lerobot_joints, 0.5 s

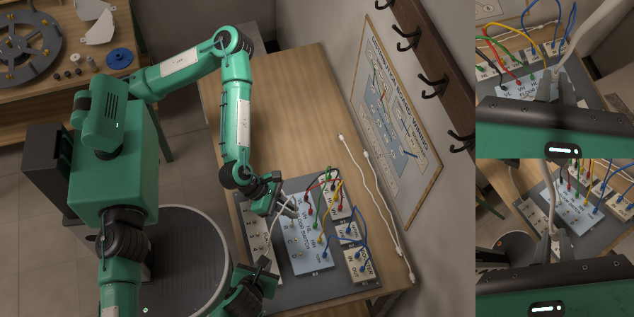R joints 118 91 -100 124 126 -65 -35, 451 -327 252, 28 68 -68, 92 -39 -1, 13. L joints 120 0 -101 104 67 -68 91, 543 -188 253, 68 -28 -67, -39 -92 -1, 13. Torso joints 606. Base. Camera 460 -741 1542, -4 50 -87, 99 -7 -9
{"right_j1.pos": 118.3, "right_j2.pos": 91.0, "right_j3.pos": -100.4, "right_j4.pos": 124.1, "right_j5.pos": 125.7, "right_j6.pos": -65.4, "right_j7.pos": -34.8, "right_grip.pos": 12, "left_j1.pos": 119.6, "left_j2.pos": 0.2, "left_j3.pos": -101.0, "left_j4.pos": 103.6, "left_j5.pos": 66.7, "left_j6.pos": -67.6, "left_j7.pos": 91.2, "left_grip.pos": 12, "t1.pos": 605.8, "forward.pos": 0.0, "left.pos": 0.0, "turn_left.pos": 0.0}

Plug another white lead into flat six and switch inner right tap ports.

{"right_j1.pos": 110.0, "right_j2.pos": 90.1, "right_j3.pos": -108.5, "right_j4.pos": 127.4, "right_j5.pos": 120.6, "right_j6.pos": -51.2, "right_j7.pos": -41.5, "right_grip.pos": 0, "left_j1.pos": 113.1, "left_j2.pos": -2.3, "left_j3.pos": -108.3, "left_j4.pos": 105.8, "left_j5.pos": 55.0, "left_j6.pos": -66.9, "left_j7.pos": 101.5, "left_grip.pos": 0, "t1.pos": 605.1, "forward.pos": 0.0, "left.pos": -0.1, "turn_left.pos": 0.0}
